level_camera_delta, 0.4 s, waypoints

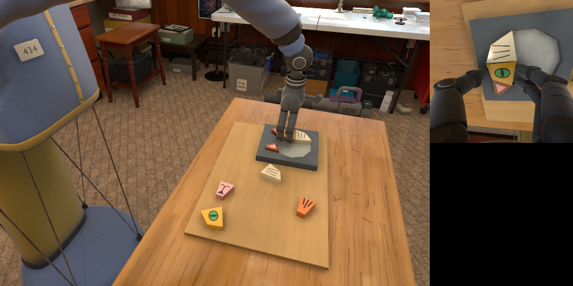R 250 569 866, 4 100 8, -40 9 -91, 58, tips 0 -41 177, 15 40 178, -15 39 178. Base. Camera 1393, 0 58 81, 100 0 0

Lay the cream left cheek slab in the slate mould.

R497462495501501494499t500502500i500499500m500498500 B500500500
